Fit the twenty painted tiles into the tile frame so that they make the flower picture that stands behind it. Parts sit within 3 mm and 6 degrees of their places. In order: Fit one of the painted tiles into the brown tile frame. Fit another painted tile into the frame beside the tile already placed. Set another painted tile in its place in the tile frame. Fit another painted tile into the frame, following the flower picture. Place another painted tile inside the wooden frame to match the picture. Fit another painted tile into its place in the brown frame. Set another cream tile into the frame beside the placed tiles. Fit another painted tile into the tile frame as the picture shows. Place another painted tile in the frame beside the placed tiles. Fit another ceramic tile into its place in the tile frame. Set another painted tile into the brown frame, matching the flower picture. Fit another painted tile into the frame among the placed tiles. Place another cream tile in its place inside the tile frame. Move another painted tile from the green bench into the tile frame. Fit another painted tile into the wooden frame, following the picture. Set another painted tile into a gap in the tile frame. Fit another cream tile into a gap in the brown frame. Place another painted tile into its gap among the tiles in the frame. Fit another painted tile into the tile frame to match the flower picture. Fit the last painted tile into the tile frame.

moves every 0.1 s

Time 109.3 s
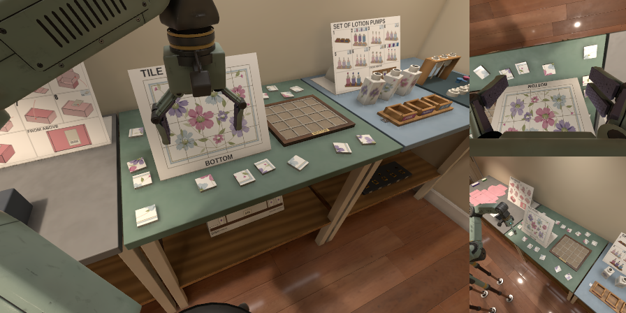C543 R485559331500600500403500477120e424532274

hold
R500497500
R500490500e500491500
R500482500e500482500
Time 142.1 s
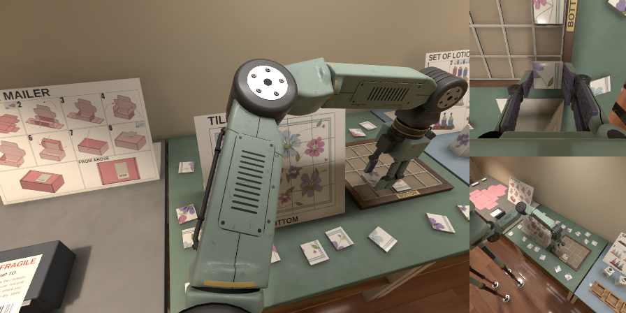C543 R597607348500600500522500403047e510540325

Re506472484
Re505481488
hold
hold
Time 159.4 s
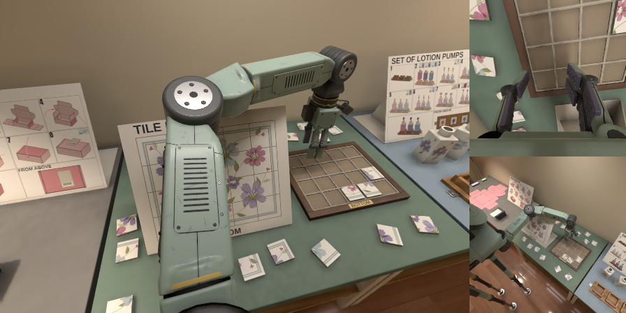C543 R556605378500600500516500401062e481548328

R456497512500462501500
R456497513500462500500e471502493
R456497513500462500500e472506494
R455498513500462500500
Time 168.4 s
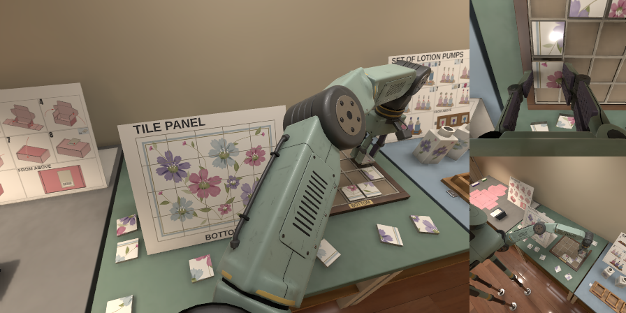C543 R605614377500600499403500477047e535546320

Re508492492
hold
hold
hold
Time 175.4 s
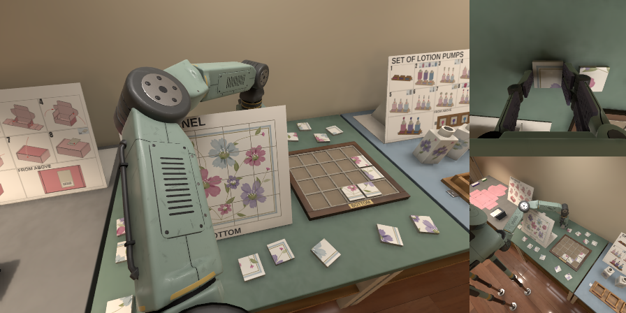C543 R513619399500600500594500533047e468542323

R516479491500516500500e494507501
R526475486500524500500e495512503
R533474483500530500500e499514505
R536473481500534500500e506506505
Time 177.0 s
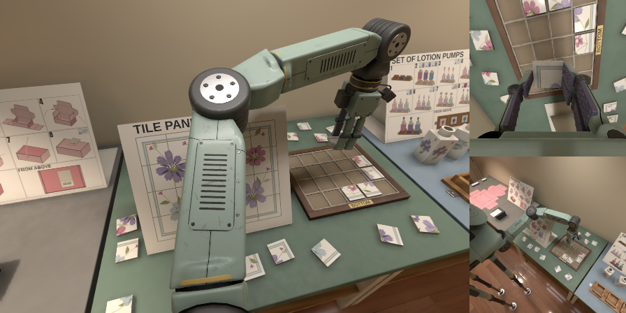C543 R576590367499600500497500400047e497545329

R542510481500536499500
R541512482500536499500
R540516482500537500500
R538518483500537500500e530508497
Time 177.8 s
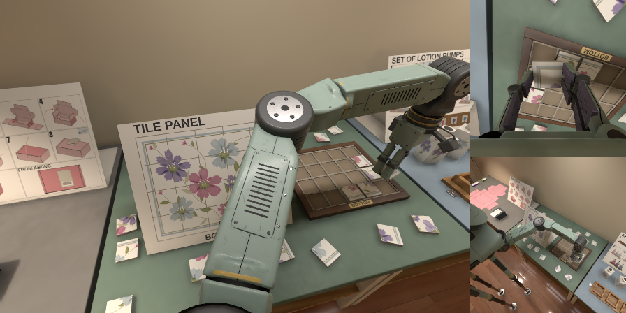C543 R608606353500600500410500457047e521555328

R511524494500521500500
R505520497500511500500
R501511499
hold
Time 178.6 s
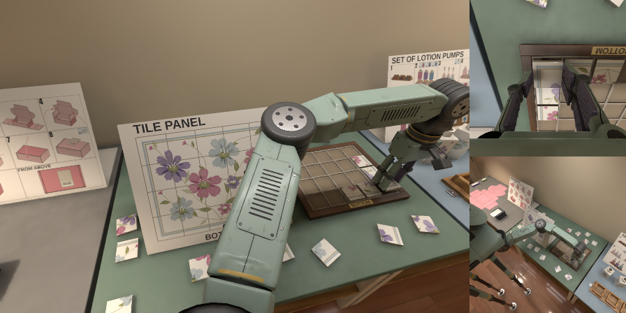C543 R611614351500600500403500477047e523559329

Re501474493
Re503471491
Re504471489
R500500500e505471487
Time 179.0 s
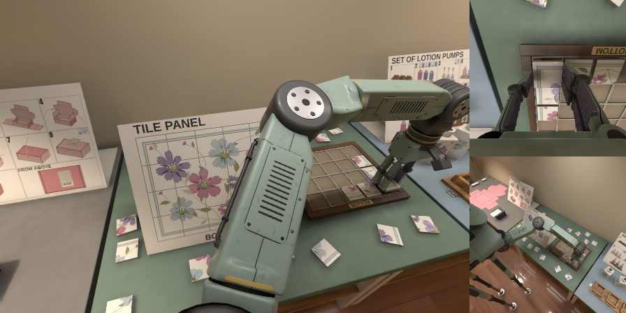C543 R611614351500600500403500477047e524548325

Re507473486
Re508476486
Re509477485
Re510479484
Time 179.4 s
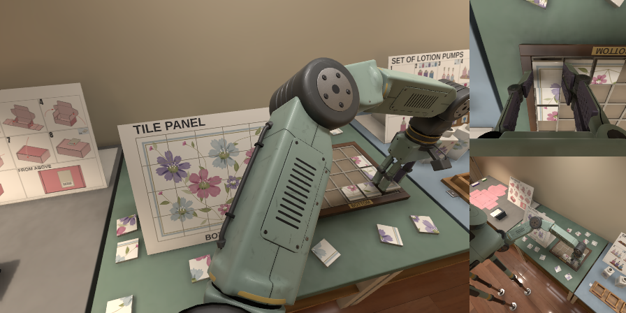C543 R611614351500600500403500477047e528537319

Re509483486
hold
hold
R500500500
hold
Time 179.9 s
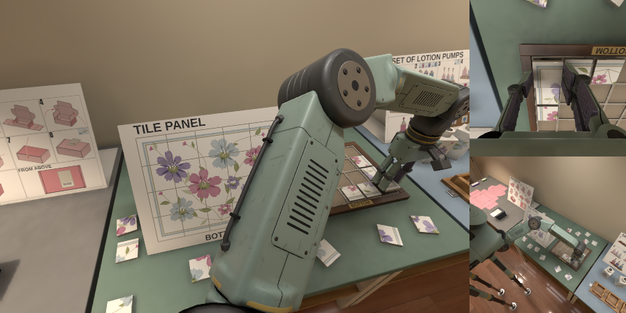C543 R611614351500600500403500477047e530533315

hold
R500503500
R500505500
R500506500e497506504
R500506500e496508506
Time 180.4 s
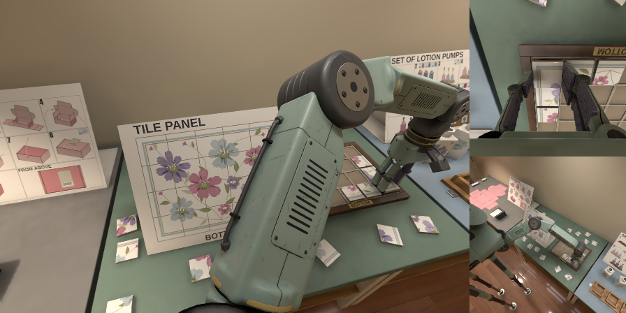C543 R611616351500600500403500477047e530534316

Re496508506
R500502500500500500510
R500500500500500500507
hold
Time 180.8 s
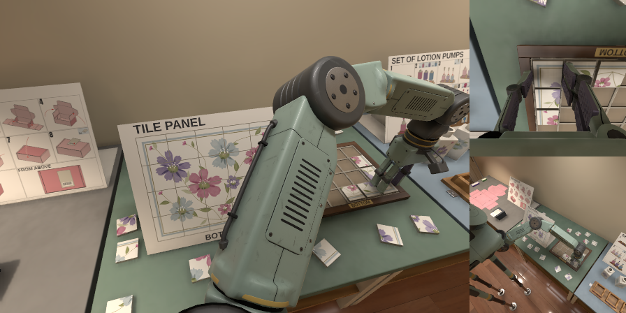C543 R611617351500600500403500477053e529536318

hold
R499500500500500500507
R495494502500499500500e492500503
R488487504500497500500e484500507
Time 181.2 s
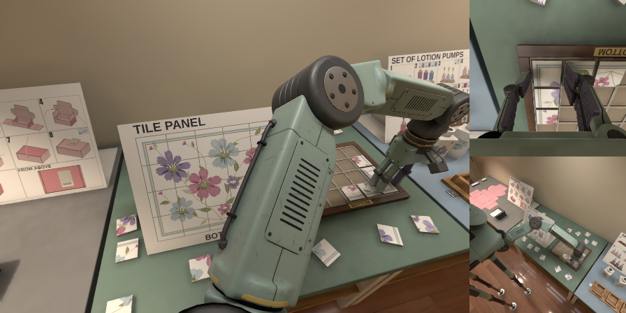C543 R610616351500600500403500477058e528536318

R473482509500493500500e469499511
R459481515500489500500e456500514
R449482521500487500500e448506516
R444483524500486500500e445513516
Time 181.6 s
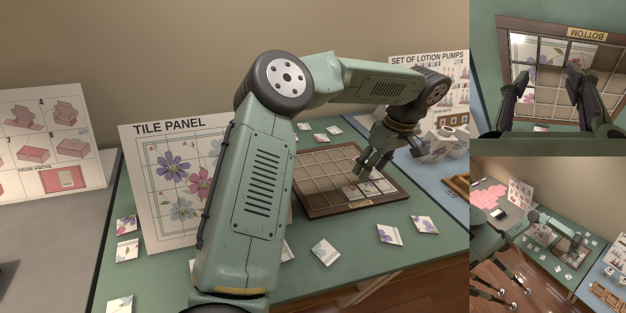C543 R594608357500600500407500463062e511537324

R442486525499485500500e446519514
R442488526499485501500e449526512
R441489526500485501500e452527509
R441490526500484501500e456514501
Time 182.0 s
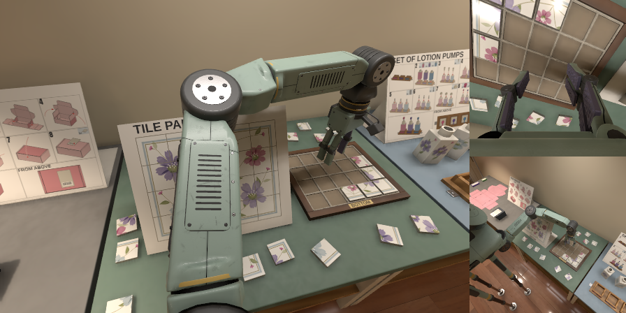C543 R569602368500600500417500444062e488546329

R440492525500484500500
R440493522500485500500
R439494519499485501500
R437494517499484501500
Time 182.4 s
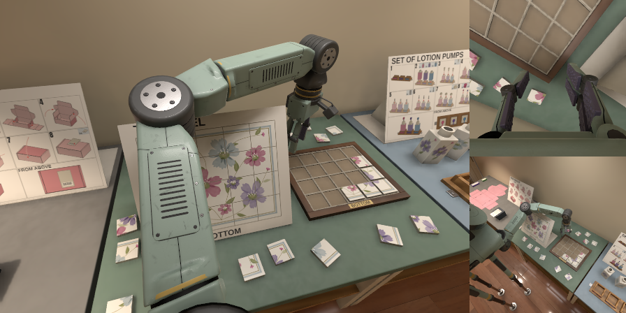C543 R543599378500600500433500426062e470546325

R436495515500484500500
R437496511500484500500
R437497508500484501500
R437498506500485501500
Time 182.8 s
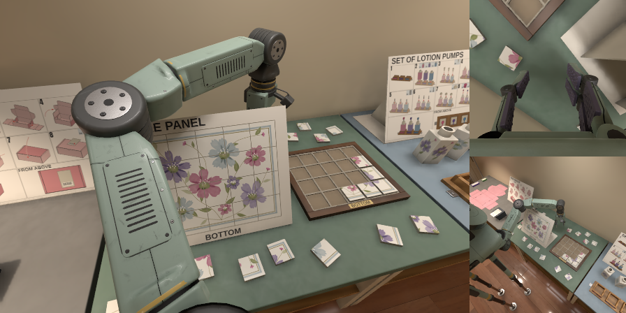C543 R515597383501600500453500412062e454545317

R436499503500485501500
R436501501500484500500
R436502499500484500500
R436504498499485501500
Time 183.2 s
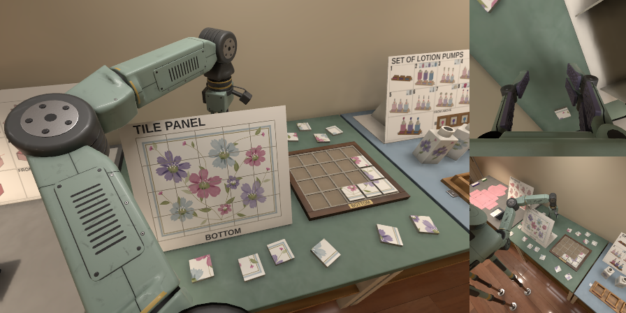C543 R487597384501600500475501403062e440545307

R436505498499485501500e478499477
R436507498500484500500
R436511499500485500500
R438516501500485501500
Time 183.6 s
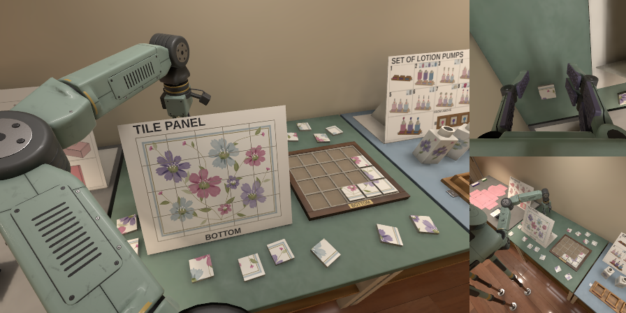C543 R459600383501600500498500400062e430547298

R447522503500487501500
R456526504500489501500
R472525503500493501500
R487520502500496500500
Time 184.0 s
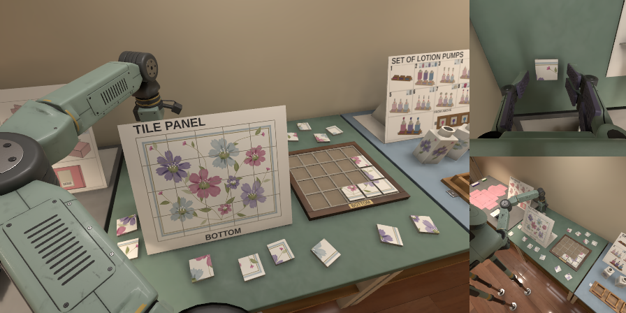C543 R440611384500600499514499401062e426552295

R496511501
hold
hold
hold
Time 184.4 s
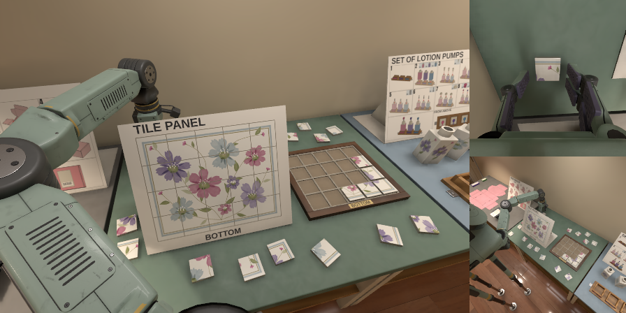C543 R439613384500600500515499401062e425554296

R500507500
R500514500
R500516499
R500514500
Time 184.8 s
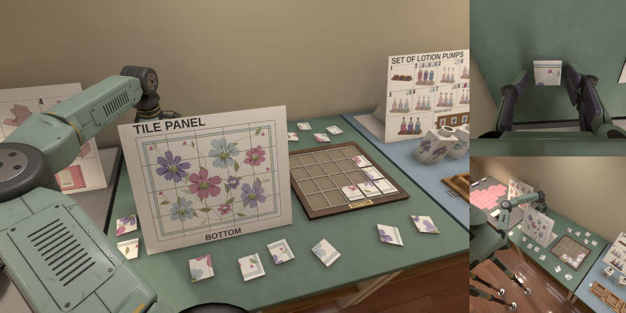C543 R439619384500600500515499401062e425556295

R500509500
R500505500500500500482
hold
hold
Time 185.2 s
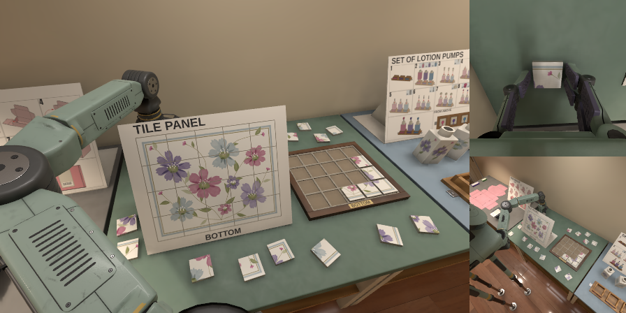C543 R439621384500600500515499401053e424557296

hold
hold
hold
R500499500
R499492498501498500500
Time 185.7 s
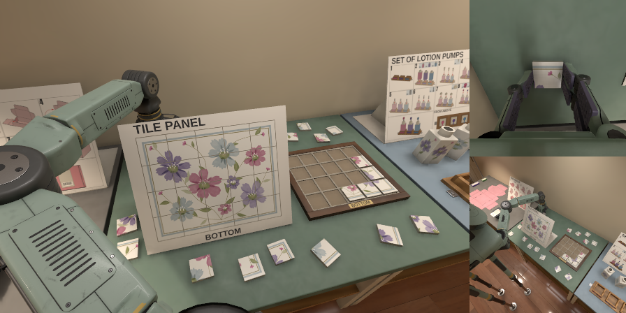C543 R439621384500600500515500401047e424557295

R498482496501494500500
R495471489500486500500
R491464482499477500500
R488461476499470500500
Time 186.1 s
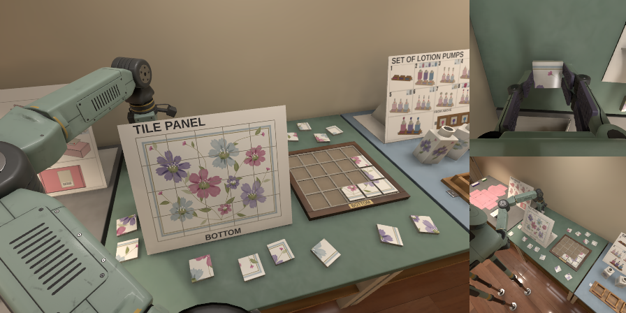C543 R437610380500600500535500406047e423550290

R487461474499465500500e493483475
R488466474500466500500e492487475
R488472476499469500500e495486477
R491479482499476500500e496493484
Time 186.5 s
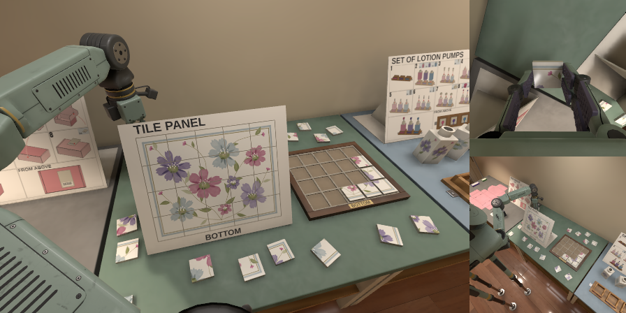C543 R432595369500600500575500434047e420543280

R494487489499484500500e495503491
R497495495e497505497
R499498498500498500500
hold
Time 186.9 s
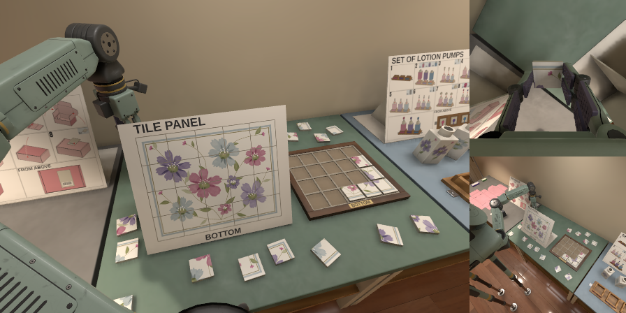C543 R430591366500600500584500446047e419544277

hold
hold
B500499500
B500496500
B500493500
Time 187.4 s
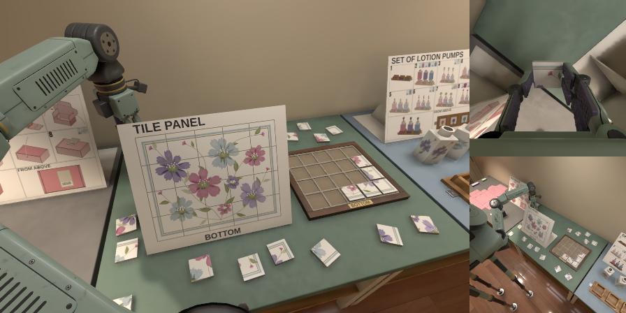C543 R430591366500600500584500445047e419543277

B500489500
B499486500
B499483500
B499481499
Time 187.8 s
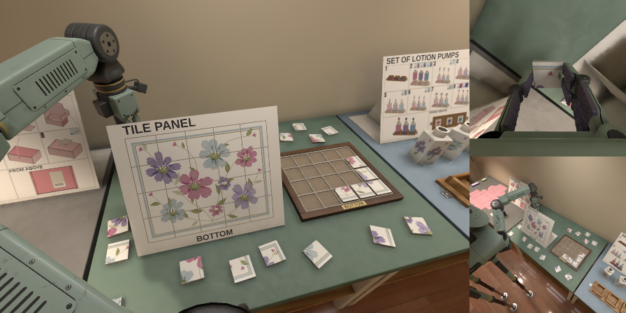C543 R430591366500600500584500445047e419544277

B500479499
B500476500
B499472500
B499469500
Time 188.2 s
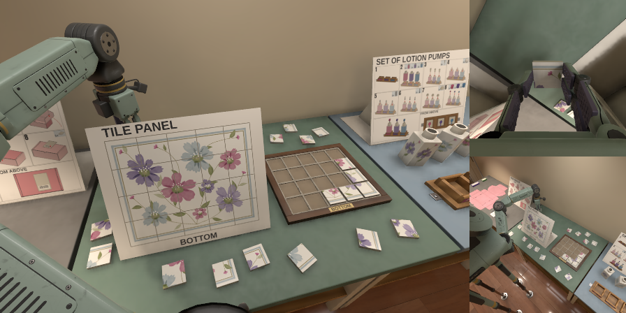C543 R430591366500600500584500445047e419543277

B499467499
B499467499
B499465499
B499462500
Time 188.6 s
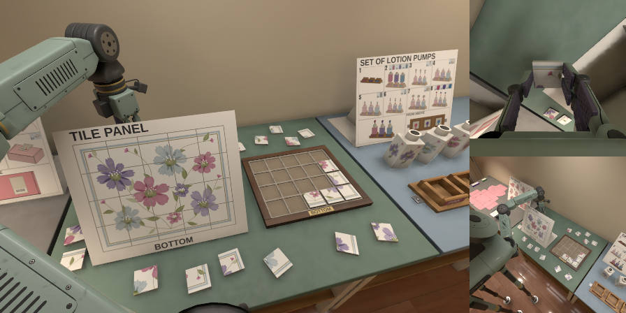C543 R430591366500600500584500445047e419543277

B499460500
B499458499
B498457499
B498457499
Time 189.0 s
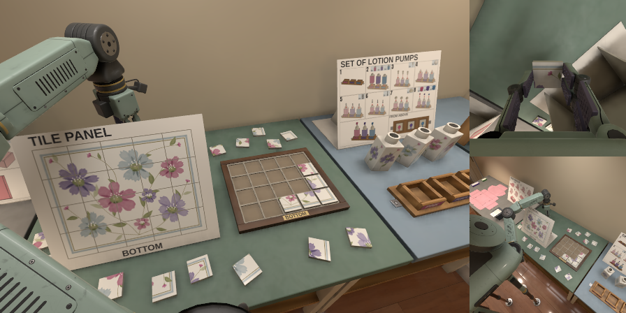C543 R430591366500600500584500445047e419543277

B499455500
B499455500
B499454499
R500500500 B498454499
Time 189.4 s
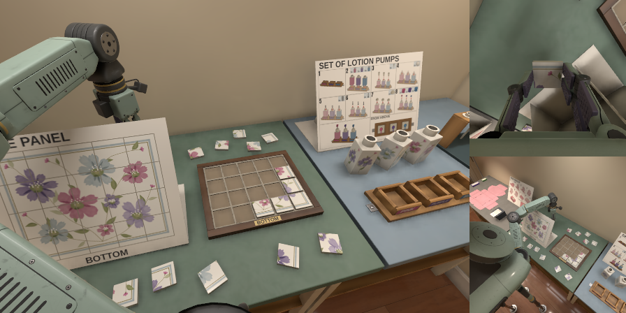C543 R430591366500600500584500445047e419543277

B499453499
B499454500
B499455499
B498456499
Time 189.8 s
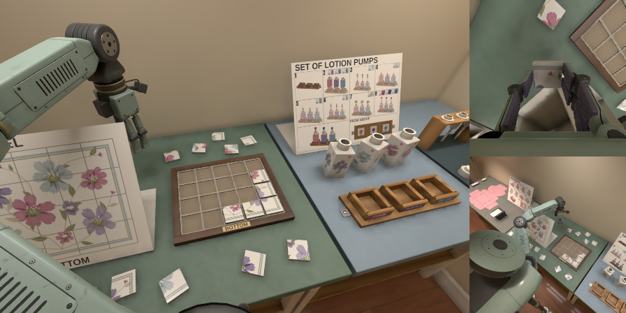C543 R430591366500600500584500445047e419543277

B498456499
B499456500
B499456500
B499459499
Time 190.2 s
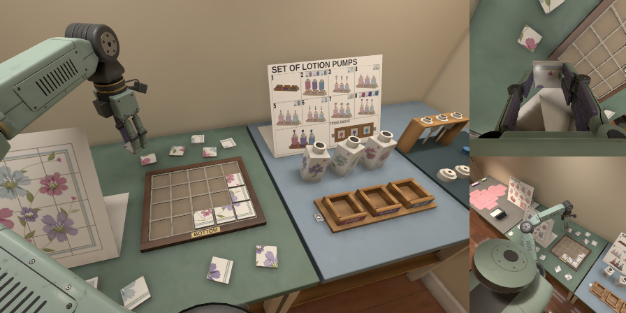C543 R430591366500600500584500445047e419543277

B499461499
B499462499
B499464500
B499466500
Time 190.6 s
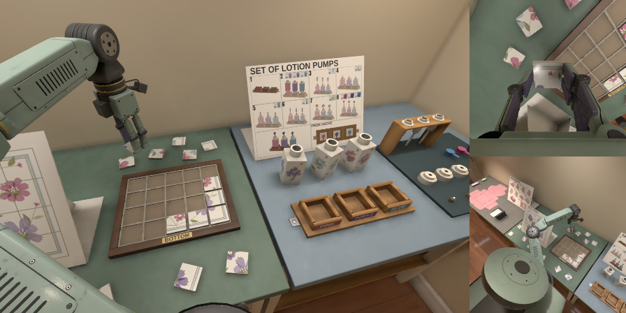C543 R430591366500600500584500445047e419543277

B499468500
B499471499
B499473499
B499475500
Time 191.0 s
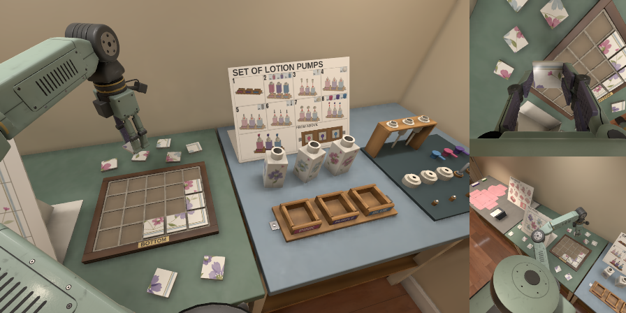C543 R430591366500600500584500445047e419544277

B499478500
B499481500
B500484499
B500487500
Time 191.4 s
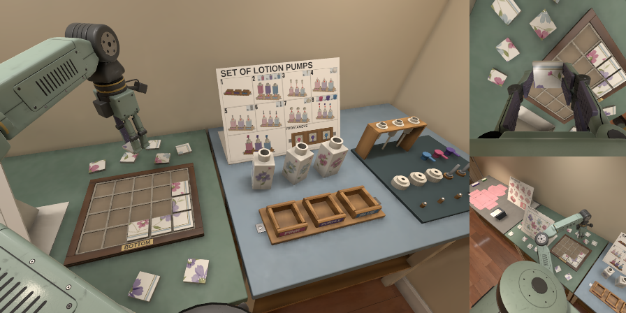C543 R430591366500600500584500445047e419544277

B500490500
B500492500
B500495500
hold
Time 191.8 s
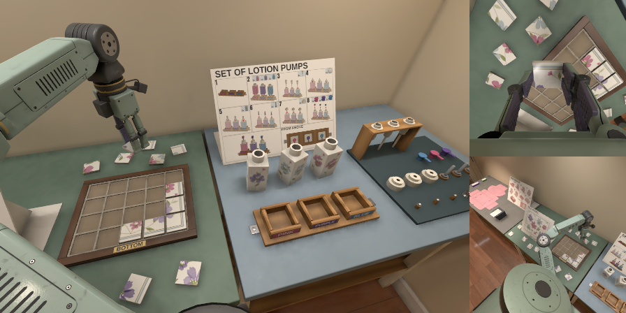C543 R430591366500600500584500445047e419544277

hold
R496503497500495500500
R492507493500489500500
R486513488500481500500
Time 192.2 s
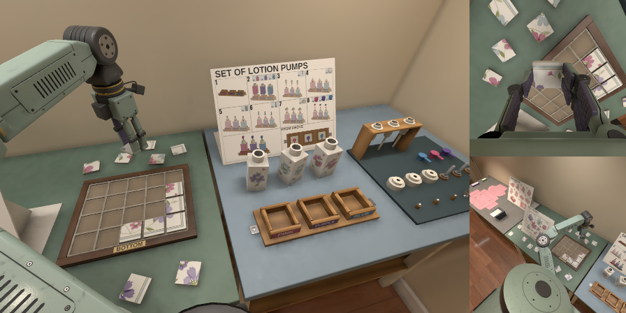C543 R429592364500600500588500452047e418544276

R481518484500474500500
R478523480500468500500
R476527479500466500500
R478530480500468500500
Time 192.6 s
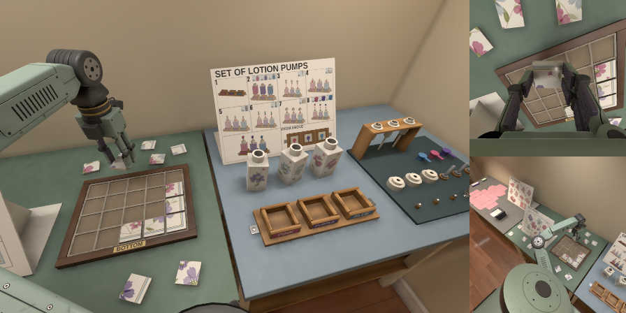C543 R420602357500600500600500494047e415545267

R481531483500472500500
R487526489500482500500
R493518494500491500500
R498511498500496500500
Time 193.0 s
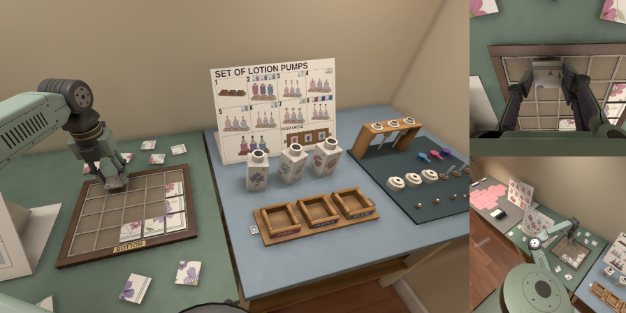C543 R414613351500600500597500523047e412548261

hold
hold
R500499500
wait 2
R500503500
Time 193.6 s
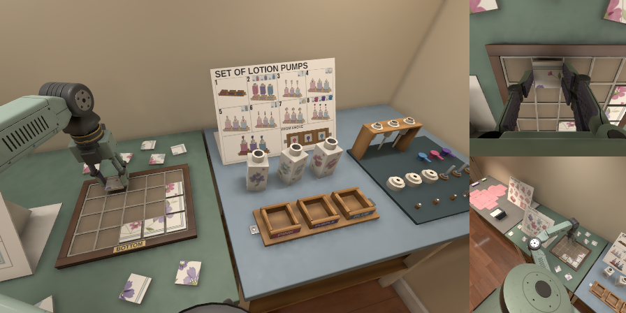C543 R414614351500600500597500524047e412549261

R500507500
R500508500
R500507500
R500504500
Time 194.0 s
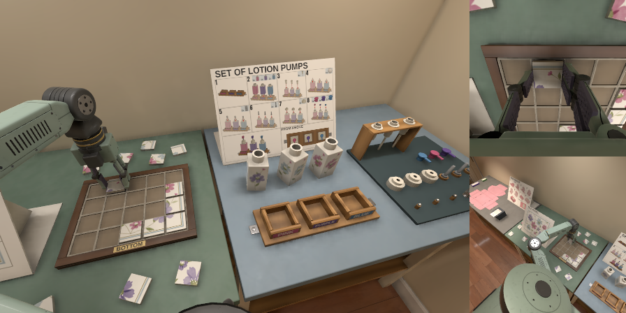C543 R414617351500600500597500524047e412550261

R500502500500500500510
R500501500500500500507
hold
hold
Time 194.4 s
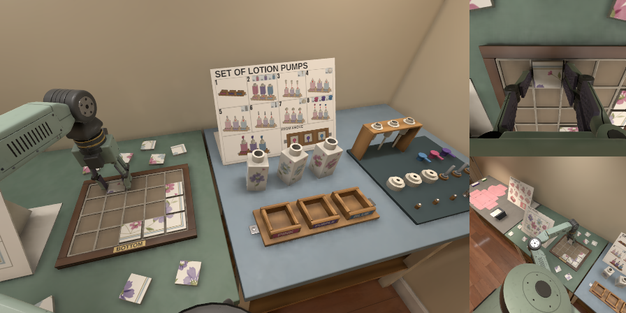C543 R414618351500600500597500524055e412550261

R499499501500500500507
R499494503500497500500
R499489506500493500500
R497487513500485500500
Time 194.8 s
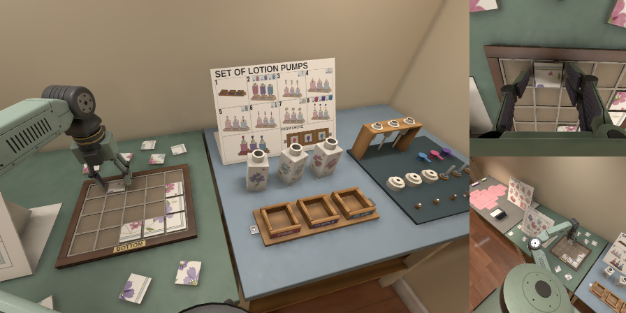C543 R413615353500600500596500529062e412549262

R495488521500476500500
R493491527500470500500
R493494528500468500500
R493496529500466500500
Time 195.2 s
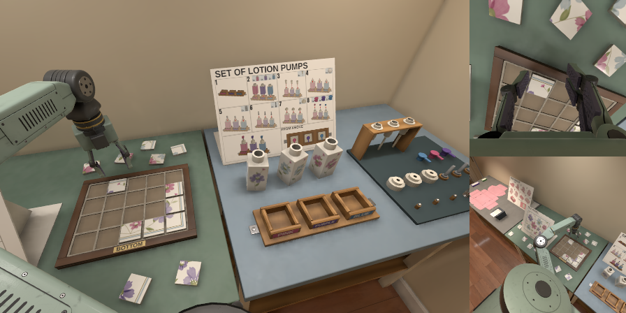C543 R411611363501600500576500564062e416548273

R493497530500466501500
R493500530500466501500
R493502529500467501500
R493503527500468501500
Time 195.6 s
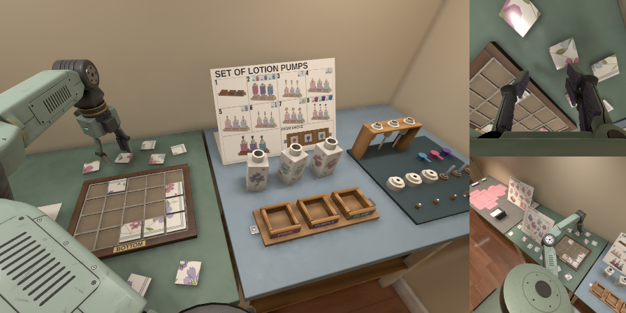C543 R408611376500600500536500593062e421549287

R494505525500471501500
R495507518501480500500
R497507512501487500500
hold
